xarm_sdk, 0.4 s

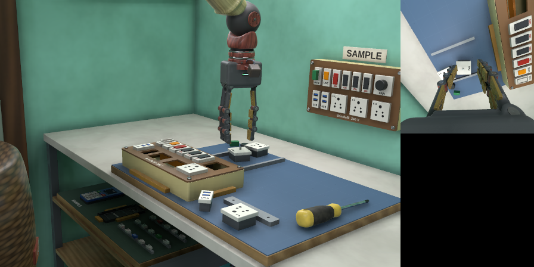R 671 247 95, 0 0 -100, -100 -9 0, 55. Camera 305 -818 380, 24 94 -25, 97 -24 2
arm.set_servo_cartesian([670.8, 246.6, 95.2, 179.9, -0.1, -84.6])
arm.set_gripper_position(353)

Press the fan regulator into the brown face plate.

arm.set_servo_cartesian([681.6, 256.0, 95.4, 180.6, 0.4, -86.1])
